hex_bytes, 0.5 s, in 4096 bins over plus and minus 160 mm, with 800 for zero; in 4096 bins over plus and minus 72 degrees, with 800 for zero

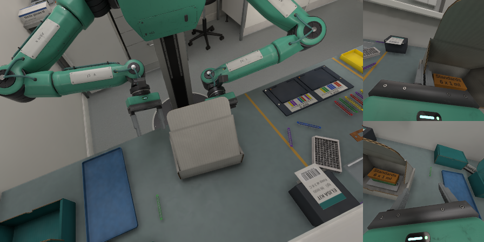R -181 534 347, 20 56 -80, -81 -36 -46, 79. L 90 578 363, 24 21 -95, -97 -2 -25, 2. Base. Camera 689, -12 81 57, 99 14 0

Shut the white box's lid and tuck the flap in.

A2B9147AE9166C2668340800800800800800800F66800800800
